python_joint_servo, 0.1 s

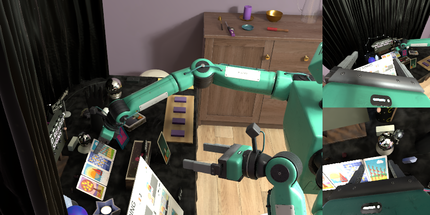R joints 95 10 -116 46 -87 52 40, 888 -129 815, 49 -1 -87, 0 -100 1, 75. L joints 51 62 7 132 -104 80 10, 492 338 1215, 90 -38 -22, -43 -86 -28, 110. Torso joints 494. Base. Camera 532 1035 1857, 6 -81 -58, -100 -8 0
right.servo_j([1.664, 0.174, -2.031, 0.794, -1.521, 0.914, 0.703])
right.gripper.move(0.075)
left.servo_j([0.888, 1.079, 0.118, 2.301, -1.816, 1.393, 0.169])
left.gripper.move(0.110)
torso.move(0.494)
base.move(0.000, 0.000, 0.000)

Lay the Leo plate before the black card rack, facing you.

right.servo_j([1.683, 0.181, -2.029, 0.815, -1.521, 0.927, 0.711])
left.servo_j([0.887, 1.079, 0.120, 2.302, -1.815, 1.393, 0.169])
